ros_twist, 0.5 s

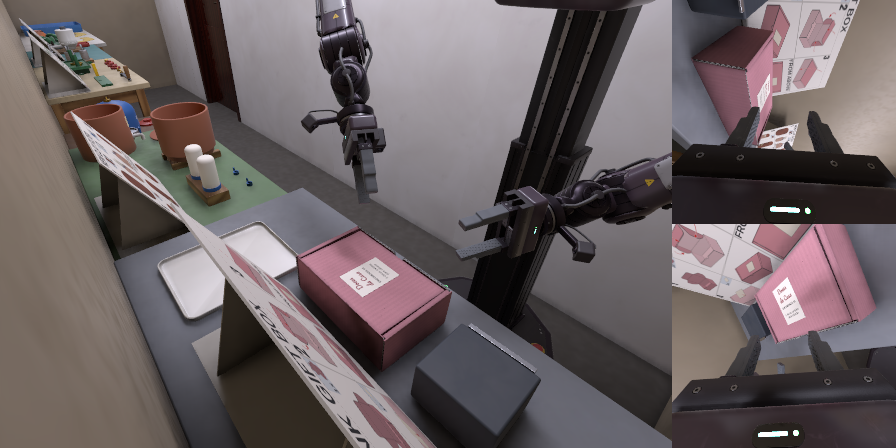R 501 -54 186, 36 64 -68, -34 -60 -73, 60. L 434 114 146, 90 -40 -15, 16 0 99, 60. Base. Camera 877 341 510, -50 -64 -59, -78 62 -2

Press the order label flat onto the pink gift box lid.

right_twist: {linear: {x: 0.000, y: 0.001, z: 0.000}, angular: {x: 0.00, y: 0.00, z: 0.00}}
right_gripper: {position: 0.060}
left_twist: {linear: {x: 0.000, y: 0.005, z: 0.006}, angular: {x: 0.01, y: -0.01, z: 0.01}}
left_gripper: {position: 0.060}
cmd_vel: {linear: {x: 0.000, y: 0.000}, angular: {z: 0.000}}
